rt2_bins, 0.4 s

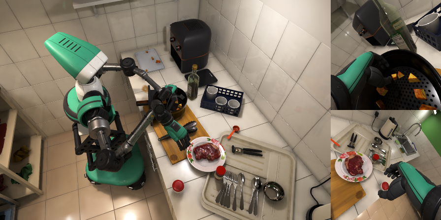R 391 -532 262, -1 0 -100, 55 -84 0, 54, tips 15 12 124, 21 81 126, 4 81 126, -12 82 122, -27 84 109. L 539 -105 93, 14 19 -97, -60 -76 -24, 30, tips 15 -24 125, 24 -69 125, 6 -69 125, -10 -40 66, -22 -39 60. Base. Camera 171 -998 1123, 20 60 -77, 93 -36 -4

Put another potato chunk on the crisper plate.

0 128 128 128 128 128 128 111 128 128 128 128 128 128 128 128 128 128 128 128 128 128 128 130 160 178 125 131 117 175 128 128 128 128 128 128 128 128 128 128 128 128 128 128 128 128 128 128
